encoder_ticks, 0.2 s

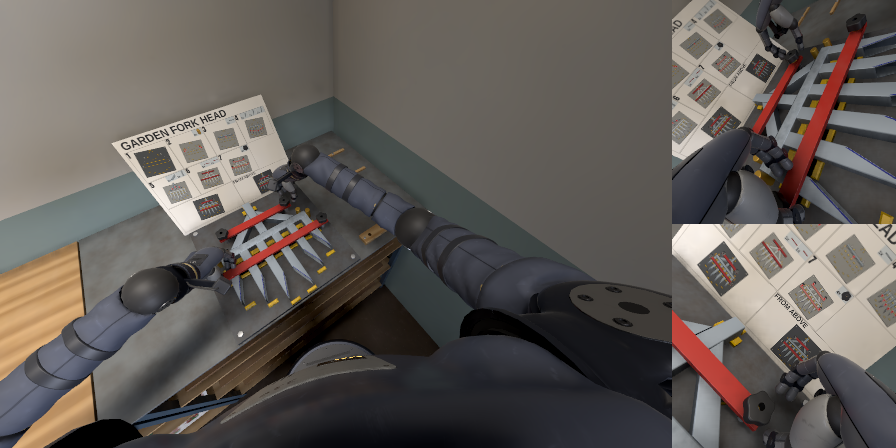R joints 49 7 -49 70 34 -63 8, 641 14 914, 0 0 -100, 82 57 0, 39, tips 15 20 125, 23 73 126, 6 74 125, -10 40 66, -21 39 59. L joints 10 57 -39 133 25 -68 44, 402 206 914, 0 0 -100, -97 26 0, 39, tips 15 -20 125, 24 -74 125, 7 -73 125, -10 -40 66, -21 -39 59. Torso joints 778. Base. Head -14 56. Camera 118 -18 1477, 54 -14 -83, -25 -97 0
2602,2133,1490,2840,2440,1327,2135,39,15,20,125,23,73,126,6,74,125,-10,40,66,-21,39,59,2165,2696,1608,3565,2327,1275,2552,39,15,-20,125,24,-74,125,7,-73,125,-10,-40,66,-21,-39,59,778,0,0,2048,1884,2686

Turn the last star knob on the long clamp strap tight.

2602,2132,1489,2840,2439,1327,2136,38,15,19,125,24,74,125,6,73,125,-10,40,66,-21,39,59,2164,2698,1609,3565,2327,1277,2552,39,15,-19,124,24,-73,125,7,-73,125,-10,-40,65,-21,-40,59,778,0,0,2048,1884,2686
